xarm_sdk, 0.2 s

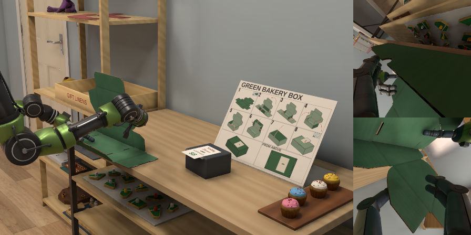R 640 -113 137, 31 91 -28, -80 40 44, 53, tips 0 -34 145, 12 35 146, -12 35 146. L 527 4 46, 51 -73 -45, 62 68 -40, 126, tips 0 73 147, 12 -74 147, -12 -74 147. Base. Camera -259 -1477 614, 62 74 -28, 77 -64 1
right.set_servo_cartesian([639.7, -113.3, 137.4, 121.9, 58.4, -170.6])
right.set_gripper_position(354)
right.move_thumb(0.0, -34.5, 145.1)
right.move_index(11.5, 35.4, 146.4)
right.move_middle(-11.5, 35.0, 146.2)
left.set_servo_cartesian([527.3, 3.9, 46.1, -137.9, 53.0, 173.4])
left.set_gripper_position(850)
left.move_thumb(0.0, 72.8, 146.9)
left.move_index(11.5, -73.5, 146.6)
left.move_middle(-11.5, -74.2, 146.8)
base.move(0.0, 0.0, 0.0)

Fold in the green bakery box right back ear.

right.set_servo_cartesian([600.2, -113.3, 131.9, 132.2, 64.4, -159.1])
right.set_gripper_position(337)
right.move_thumb(0.0, -32.5, 144.4)
right.move_index(11.5, 34.9, 146.6)
right.move_middle(-11.5, 35.3, 146.2)
left.set_servo_cartesian([527.4, 4.1, 36.0, -135.8, 51.0, 174.8])
left.move_thumb(0.0, 86.8, 138.9)
left.move_index(11.5, -74.2, 147.0)
left.move_middle(-11.5, -74.1, 146.9)
base.move(-0.1, 0.1, 0.0)
